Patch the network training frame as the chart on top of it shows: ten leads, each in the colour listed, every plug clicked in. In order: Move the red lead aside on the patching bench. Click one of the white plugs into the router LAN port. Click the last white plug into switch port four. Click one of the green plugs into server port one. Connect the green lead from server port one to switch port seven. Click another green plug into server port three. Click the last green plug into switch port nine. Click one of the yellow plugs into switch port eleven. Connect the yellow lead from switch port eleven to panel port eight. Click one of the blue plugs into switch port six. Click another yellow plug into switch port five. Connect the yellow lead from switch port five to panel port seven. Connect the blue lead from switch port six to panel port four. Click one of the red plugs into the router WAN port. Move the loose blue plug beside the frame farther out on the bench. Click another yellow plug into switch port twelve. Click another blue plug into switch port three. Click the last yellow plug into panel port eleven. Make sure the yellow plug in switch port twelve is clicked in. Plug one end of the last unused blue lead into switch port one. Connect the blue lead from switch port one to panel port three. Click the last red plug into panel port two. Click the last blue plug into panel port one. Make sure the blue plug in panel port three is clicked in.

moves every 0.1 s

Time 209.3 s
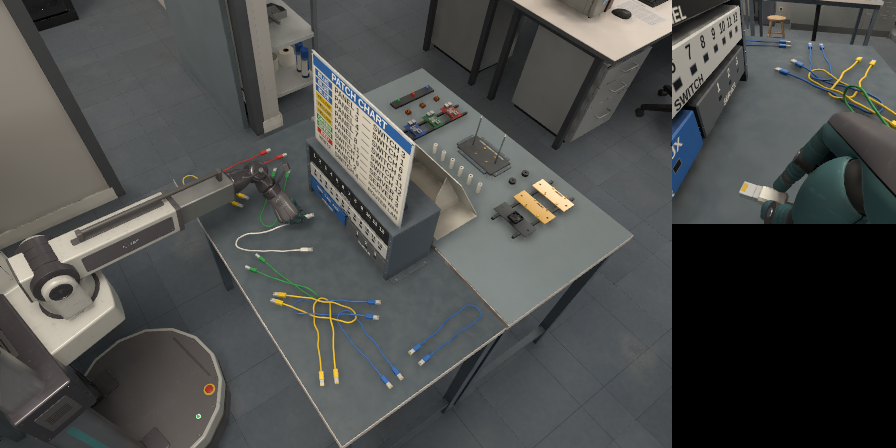C553 R473829507548584527540507408000t516536623i516559622m507533570r492529564l483531556e416784502

R517507524504485500500t504529486i505474490
R520514519502493500500t504532484i505472488
R515511511t504533482i505471487
Ri506471487
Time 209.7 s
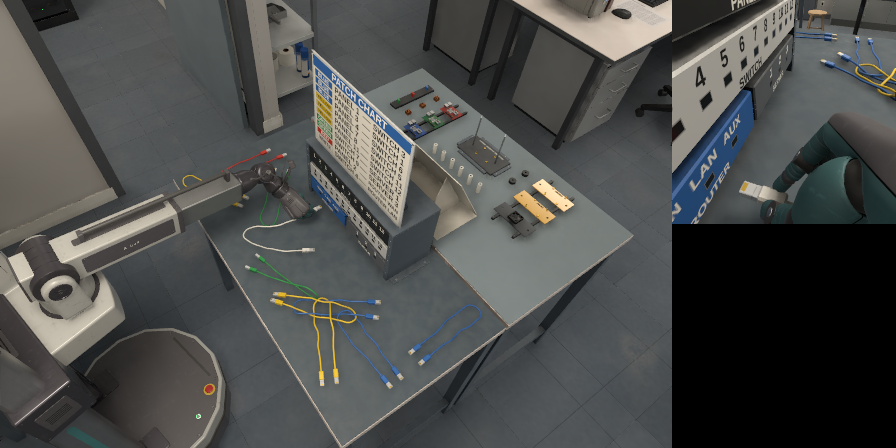C553 R480832515543583535552509415000t517536623i517559622m507533570r492529564l483531556e421787504

Rt503530485i504474489
Rt502521491i502482494l501500500
Rt502516494i502487496
hold
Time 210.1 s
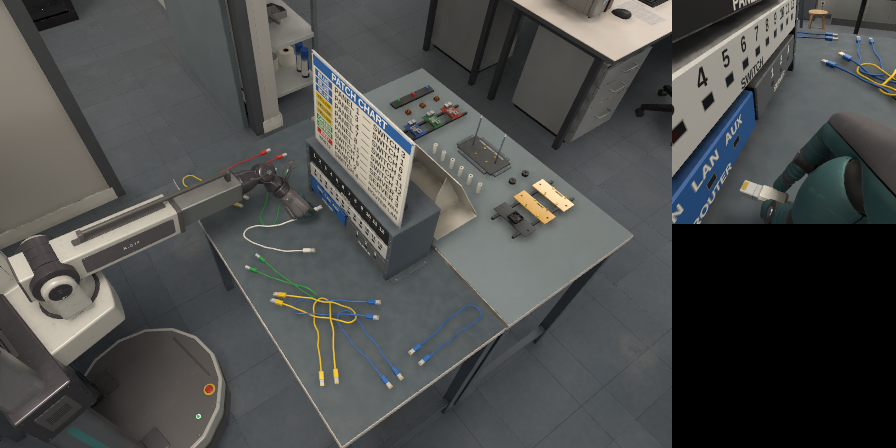C553 R480832515543583536552510415000t517536623i516560622m507533570r492529564l483531556e421787504

R503501502500499499500i502486496
R506501505500498498500
R509501507500497497500
R510500507500497497500
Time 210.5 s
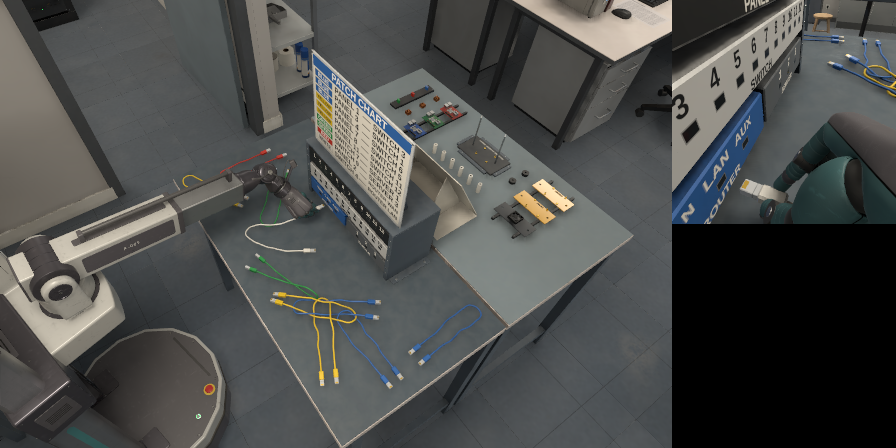C553 R481832517544582537554508416000t517536623i516560622m507533570r492529564l483531556e422789505

R508500505500498498500
R504501503
hold
hold
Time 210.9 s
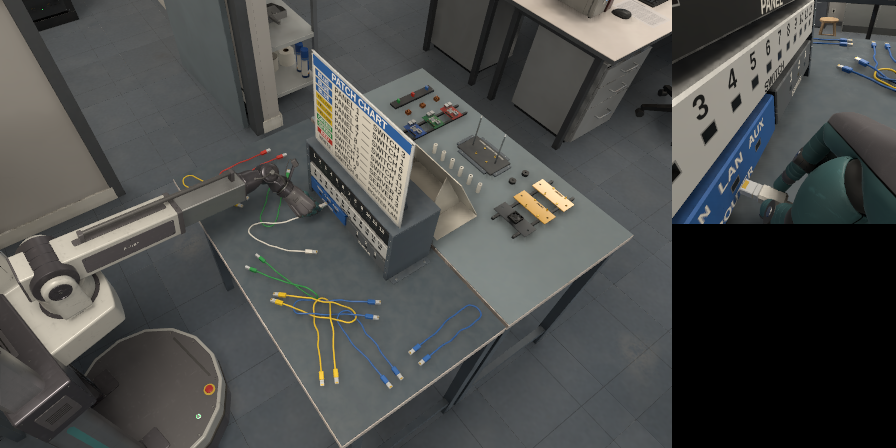C553 R484833519546581538556507417000t517536623i516560622m507533570r492529564l483531556e423789506

hold
hold
hold
R501500499
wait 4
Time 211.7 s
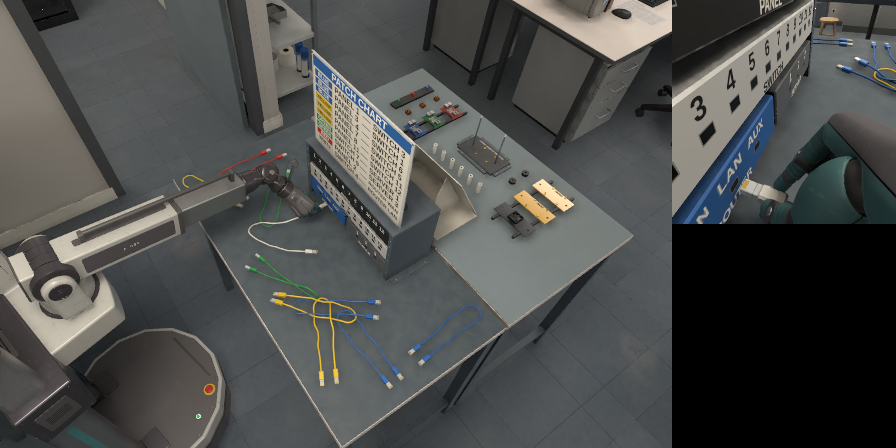C553 R484833518546581538556507417000t517536623i516560622m507533570r492529564l483531556e423789506

hold
R503499502499498500500
R504498503498497500500t500515494l500500501
R504499503
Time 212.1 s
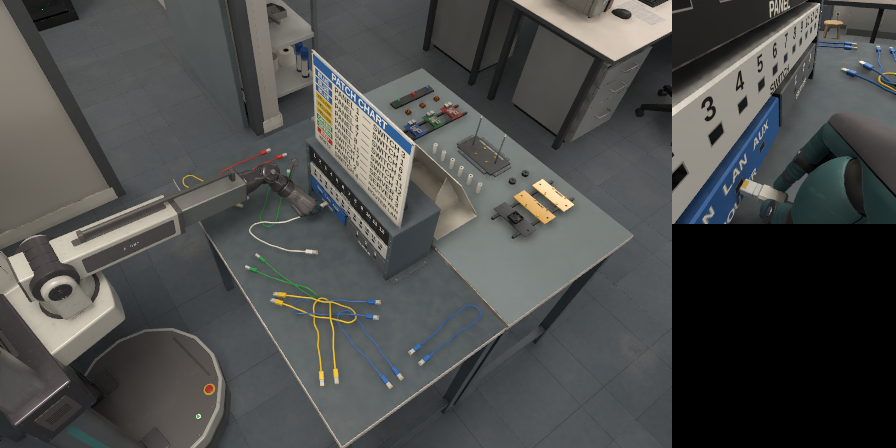C553 R485832519545581538558506419000t517536623i516560622m507533570r492529564l483531556e424789506

R503499502
R501500502
R501502501
R502503500
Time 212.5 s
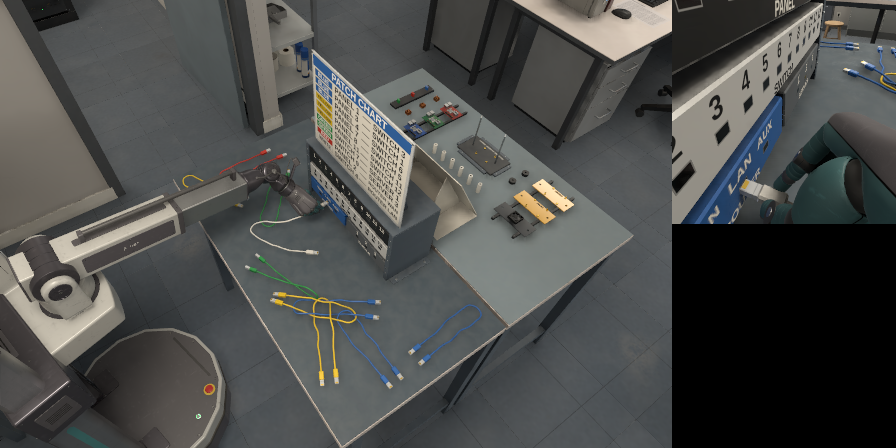C553 R485833520545581537558506419000t517536623i516560622m507533570r492529564l483531556e425789507

R503502498
R502500499
R501497500
R501496502
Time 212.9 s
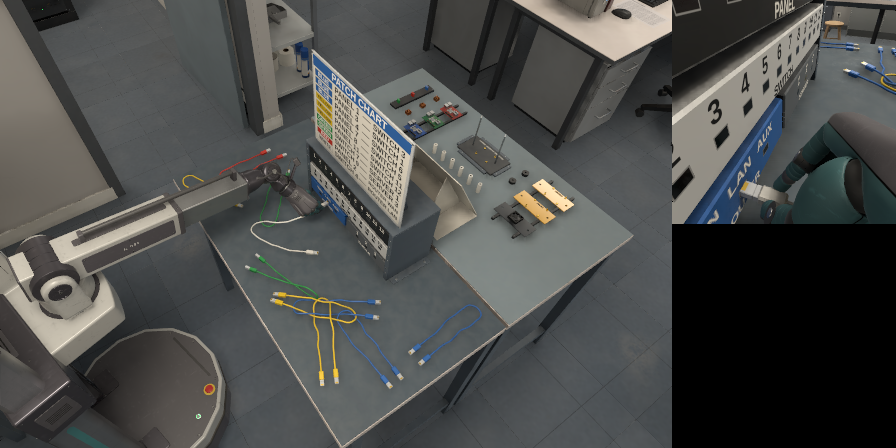C553 R486832519545581538558506419000t516536623i516560622m507533570r492529564l483531556e425789506

R500498503
R500501503t502516494
R501503501
R502503500t502517494i503484495
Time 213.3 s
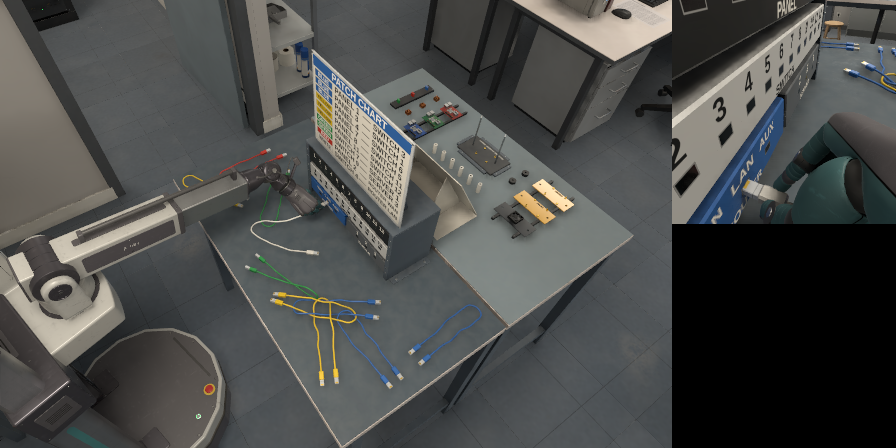C553 R486832520545581537558506419000t517536623i516560622m507533570r492529564l483531556e425789507

R503502499t502520492i503481494
R503501500t503523490i504478492
R502499501t504527487i505475490
Rt504530486i505473489
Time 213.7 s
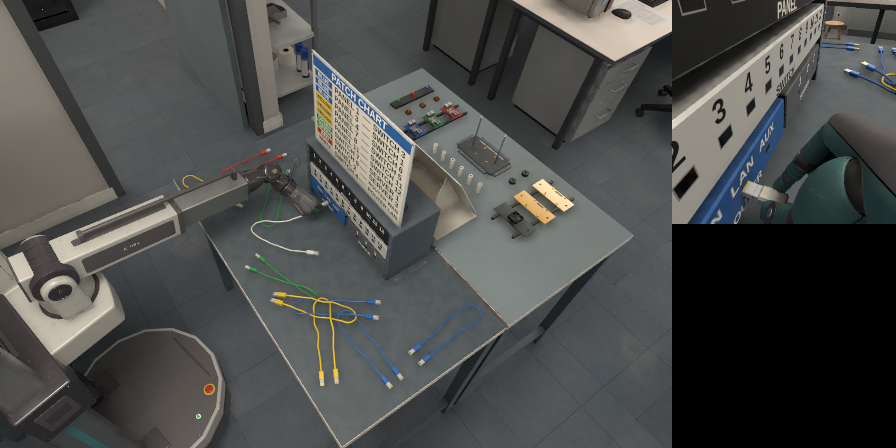C553 R486832520545581538558506419000t517536623i516559622m507533570r492529564l483531556e425789507

Rt505532483i506470486
hold
hold
R502500502499501496500t506541475i508462479
R502499503500502491500t507543473i509460476
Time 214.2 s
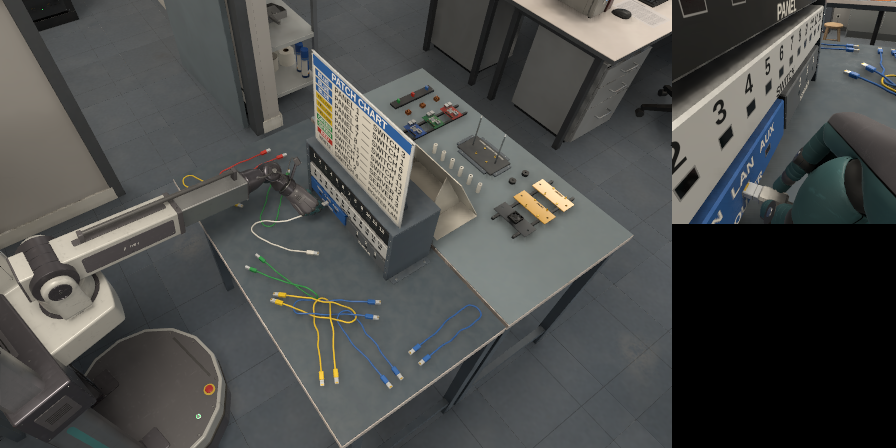C553 R486832520547580537558504418000t517536623i516558622m507533570r492529564l483531556e425790507

R501501501506503484500t507543472i509459476
R501503500513502478500
R500504500517501475500t507541475i508462479
R500504500517500477500t508541474i509460477
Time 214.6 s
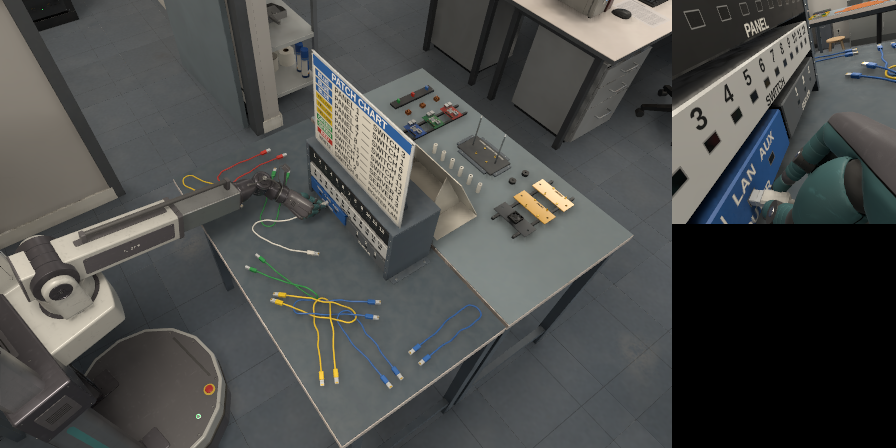C553 R487832520568557546556501417000t515537623i516559622m507533570r492529564l483531556e416801504

R502503501512501486500t510543472i510459475
R504501503506501496500t507543473i508462479
R504500504503502501500t508546469i509458475
R504500506503502502500
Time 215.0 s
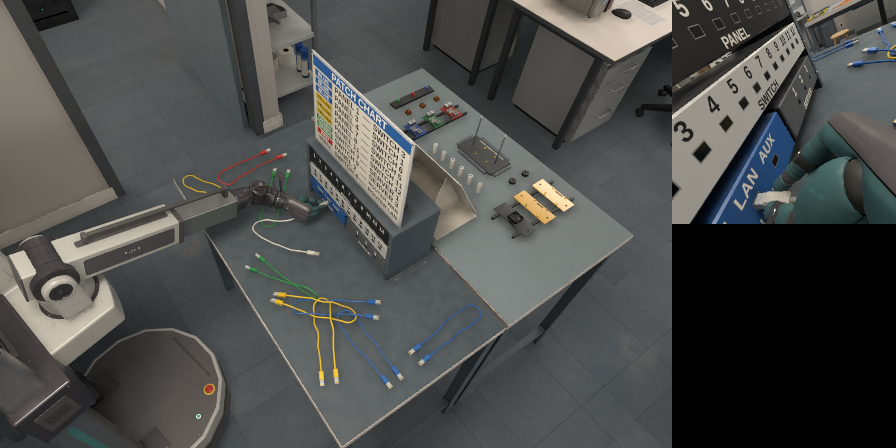C553 R487832521575543551554505416000t513537623i516559622m507533570r492529564l483531556e415806503

R504502507504502502500
R504503508504502502500
R506503507503501502500
R508503505502501502500
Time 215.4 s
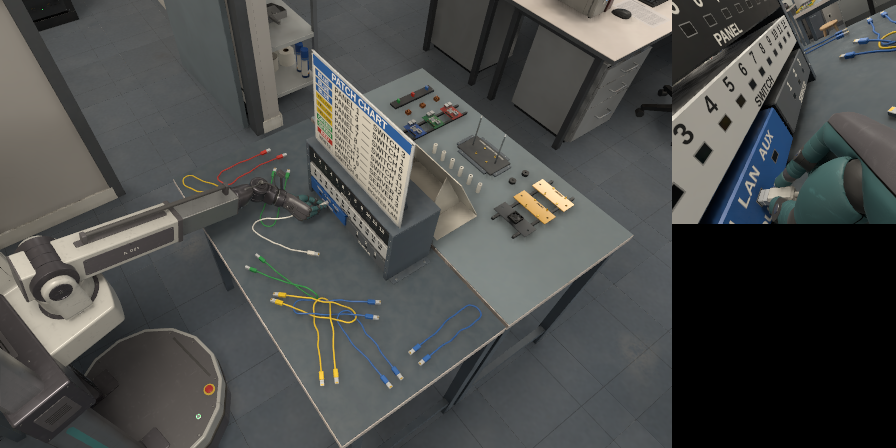C553 R487832522575542551552510415000t512542621i516563622m507533570r492529564l483531556e415805504

R509503504t511540472
R510502503501500501500
R509501505
R508501508
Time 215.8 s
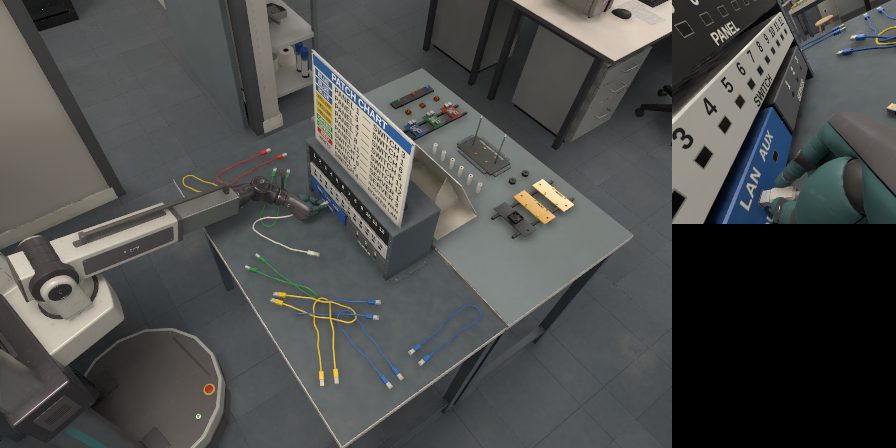C553 R487832522575543551550513415000t510542621i516563622m507533570r492529564l483531556e416804505

R508502510
R507503510
R508503507
R509503504t512536475
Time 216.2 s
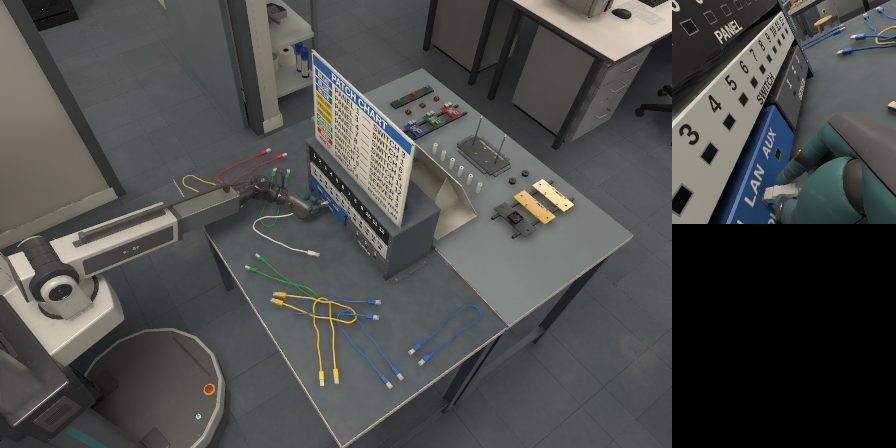C553 R488832523575543550550513414000t509545619i516566623m507533570r492529563l483531556e416804506

hold
R509503504
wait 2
R507504508
R506504511
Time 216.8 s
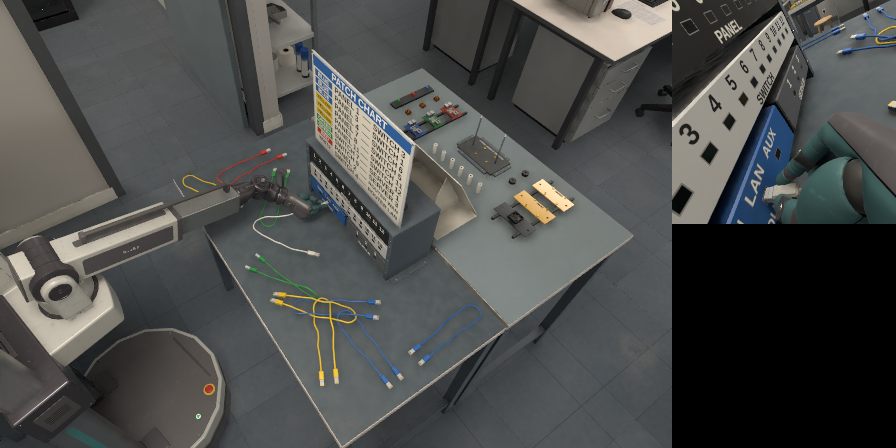C553 R488832523575543550550513414000t509546619i516566623m507533570r492529563l483531556e416804506

R507504510
R509505507
R511504504
R511503503
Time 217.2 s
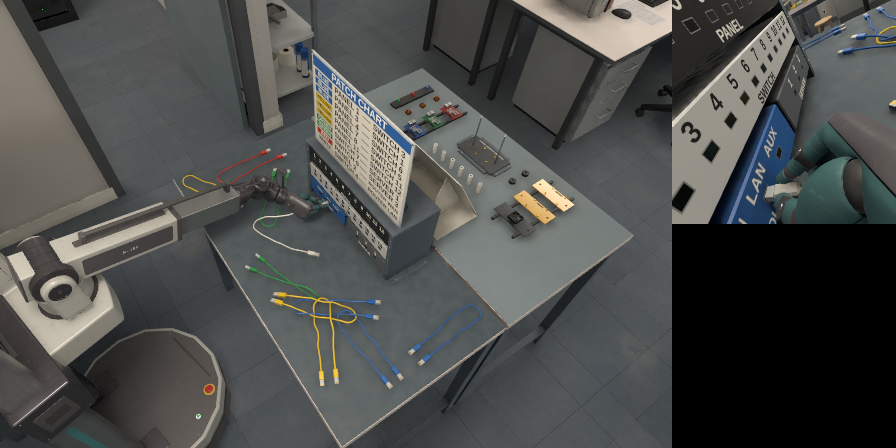C553 R488832523575543550550513414000t509546619i516567623m506533570r492529563l483531556e417805507

R510502505
R508502507
R507503509
R507504510
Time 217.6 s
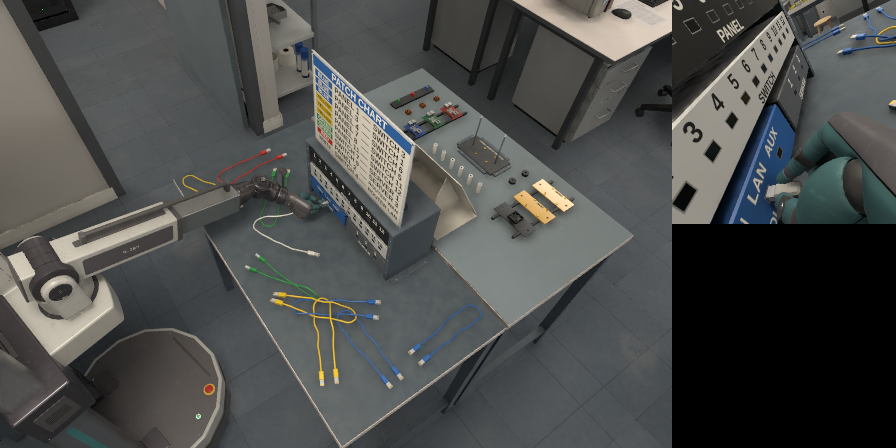C553 R488832524575543550550513414000t509547619i516568623m506533570r492529563l483531556e417804507

R508504508
R507503504
hold
hold
R505502502t511531480i509453478m500500501r500500501l500500502
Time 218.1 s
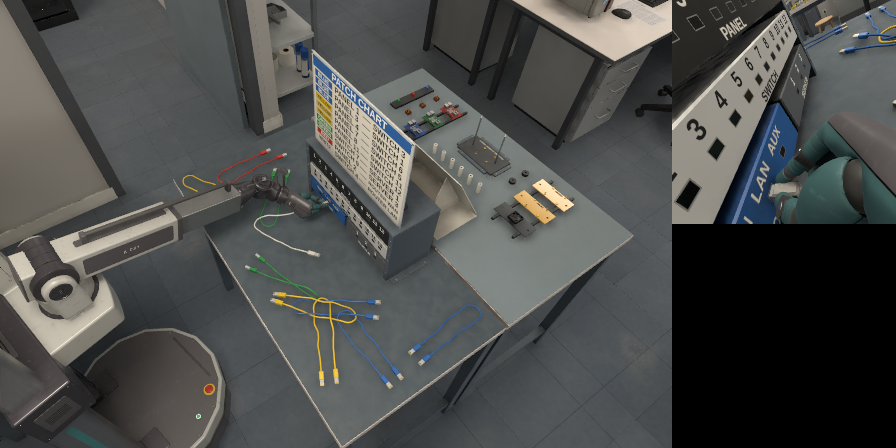C553 R488832524575543550550513414000t510547619i516567623m506533570r492529564l483531556e417805507

R503501500t508515492i505468489m500500506r500500503l501499505
Rt506494501i501488498m500502512r499501511l500500511
R502501501t505487503i500497500m500503514r499501507l500501511
R501501500t505487503i500498500r499501506l500501507
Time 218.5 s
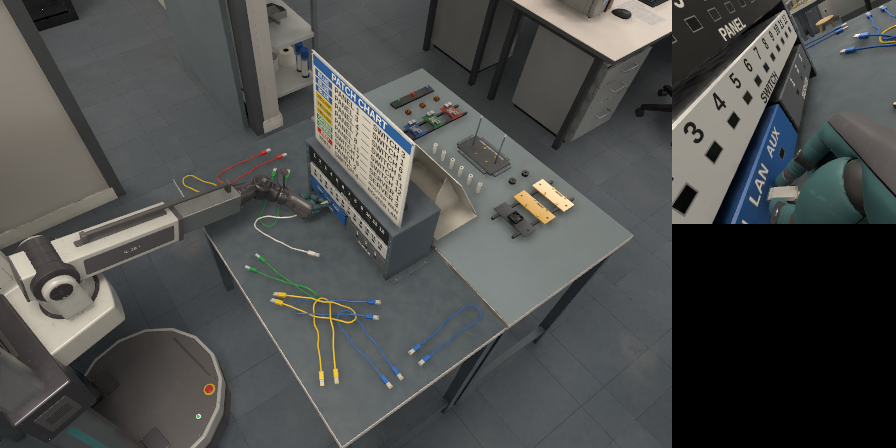C553 R489832524575543551550513415000t513539621i515565623m506534580r492530573l482531565e417804506

R499501498499499500500t503490502i500498500m500502506r500502505l500501505
R496502494494496496500t501497500m500501503r500502506l500502505
R494503491490494493500t500501500i501497500l500502506
R495502494493496495500r500500501l500502505
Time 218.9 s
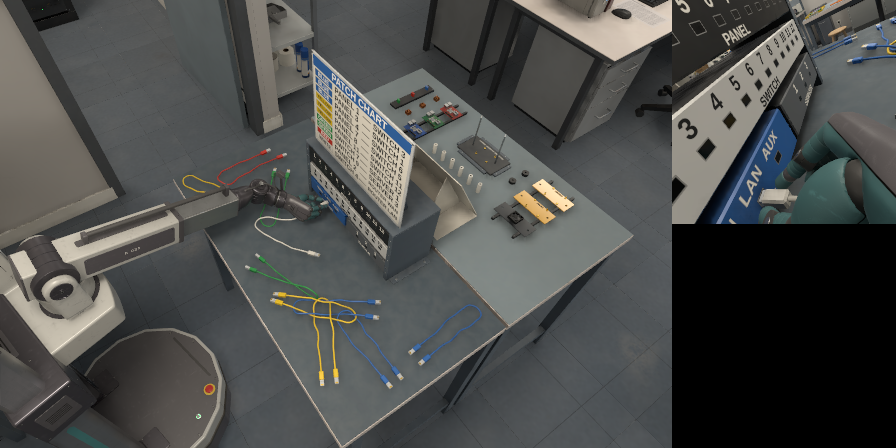C553 R487832521575543551555503417004t516531622i516563622m506536586r492532579l482533571e414807503

Rt499501500r500499499l500501502
Ri499501500l500500499
R501500500
Rt500503500i500498500l501499499
Rt500506500i501495499
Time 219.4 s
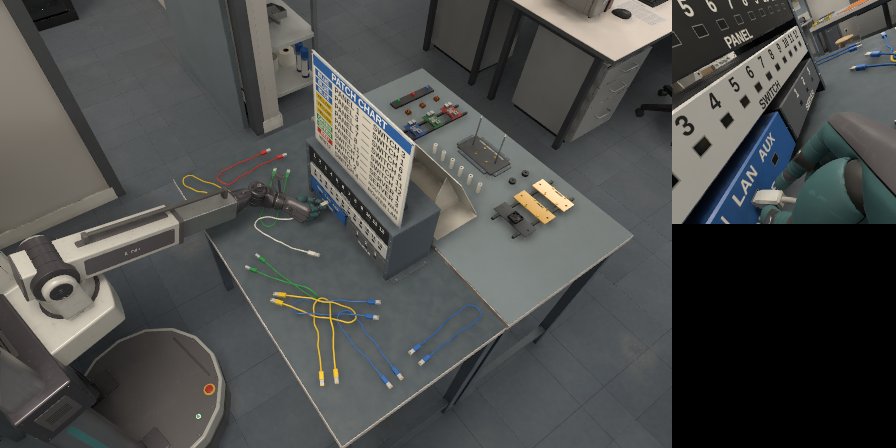C553 R486833521575543551556501417002t515532622i516563622m506536586r492531579l481533571e414808502

hold
Rt500503500i500501500
Rt502516493i502485496m500499498r500500497l501500498
Rt504531483i505468487m500498496r500499496l501499497
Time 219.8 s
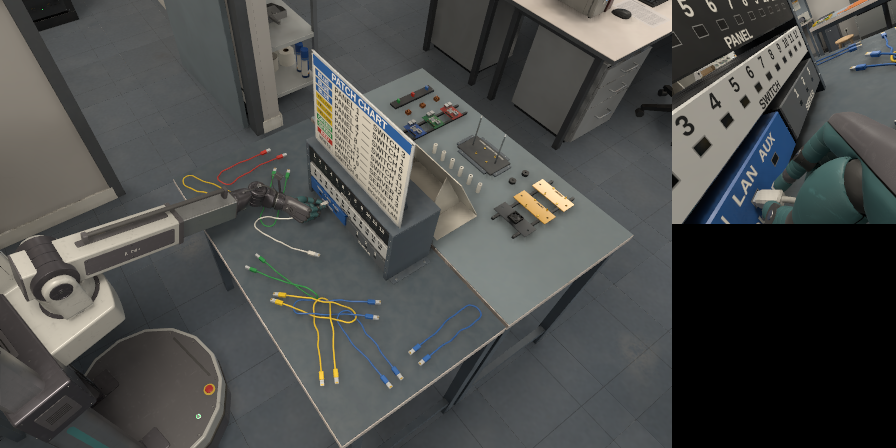C553 R486833521575543551556501417000t515537622i516560622m506536585r492531577l482532570e414808502

Rt507541472i509457476m500498496r500499496l502499496
R501500501501501501500t507542472i509457475m500498496r500499496l502499496
R502500502503502502500m500498496r500499496l502500496
R502500503504502503500m500499496r500499496l501499496
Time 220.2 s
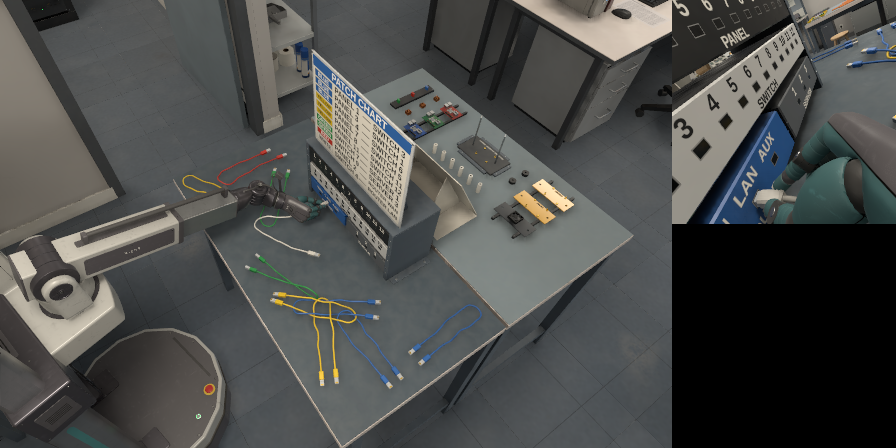C553 R487832521575543551554504416000t514538621i516560622m506534581r492530573l483531565e414807503

R503499505504502503500i509456474m500499496r500499496l501499496
R502500507504502503500t508541472m500499496r500499496l501499496
R502502508504502503500m500499496r500499496
R504503507503501502500t509540473m501499496r500499496l501500498
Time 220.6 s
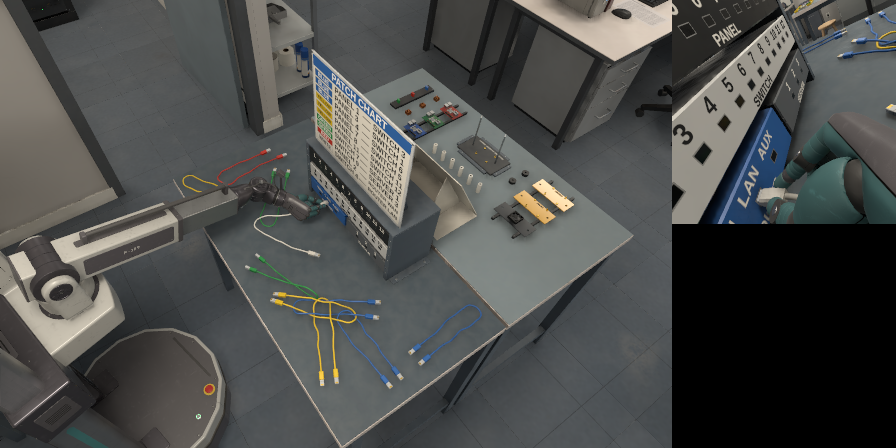C553 R487832522575543550551512415000t513540621i516562622m506533577r492529569l484529560e415805505

R506503505502500501500m501499496r500499496
R507502503501500501500t509539474m500499496r500500496l500501499
R508501502m500499496l500501499
R507500504m500499496r500500497
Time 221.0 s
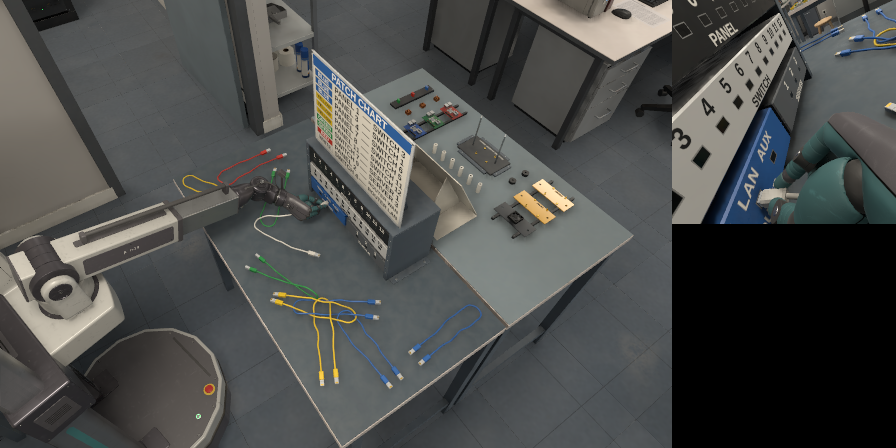C553 R487832522575543550550513414000t512540620i516562622m507533573r492528566l483530558e416804505

R505500507
R503502509m500500498r499500497l500501499
R503503509
R505503506
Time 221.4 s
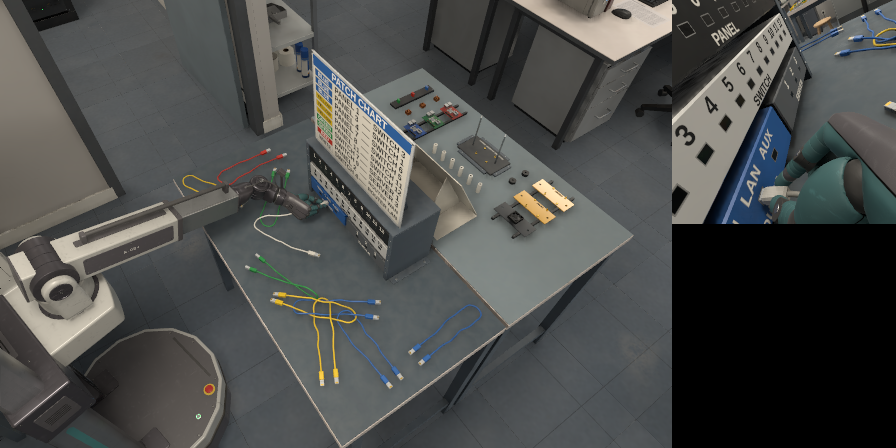C553 R487832523575543550549513414000t512543620i516564623m507532570r492528564l483531556e415804506

R506503504
hold
R506502504
hold
hold
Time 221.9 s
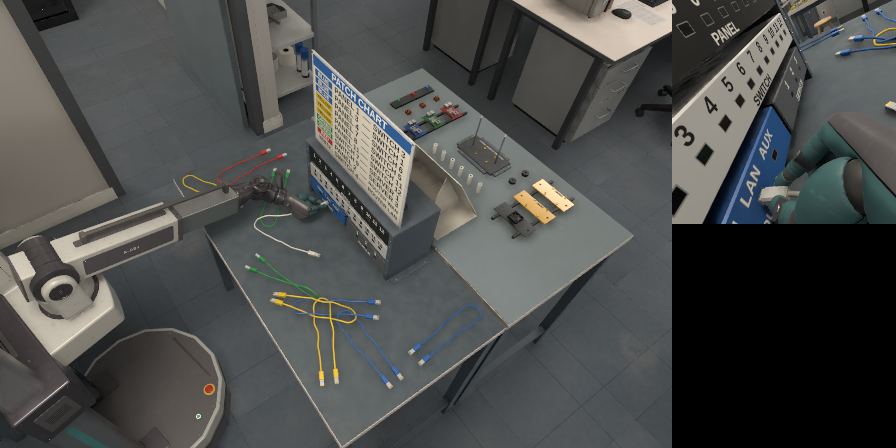C553 R487832522575543550550513414000t512543620i516564623m507532570r492529564l483531556e415804505

R505503501495496497500
R504503498491493494500
R502503498493495495500
R500502498
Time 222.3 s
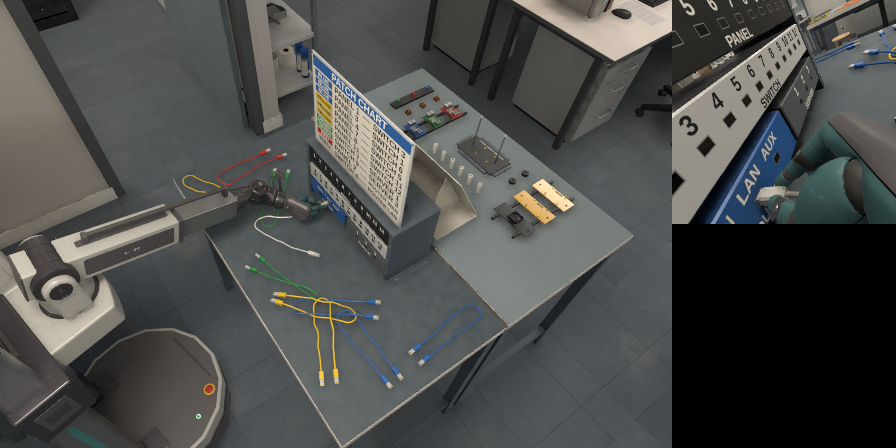C553 R487832522575543551555502417000t514542620i516564623m507532570r492528564l483531556e414807503

R500502498
hold
hold
R500500498t507537476i509454475l500500501
Rt505527484i506463483m500500503r500501502l500500502
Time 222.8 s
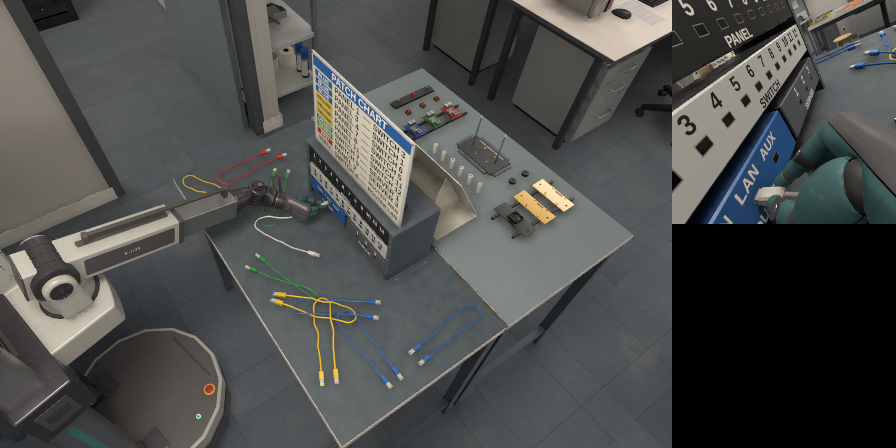C553 R486832521575543551555502417000t514542621i516563622m507532570r492528564l483531556e414807503

R500500498t502505496i502485496m500502507r500501509l500500506
R499499498t501489501i499503500m500503513r500501508l500501512
R497498498t500488501i498506501m500503509r500501505l500500507
R495496496t500489501i498508501m499502508r500502507l500501505
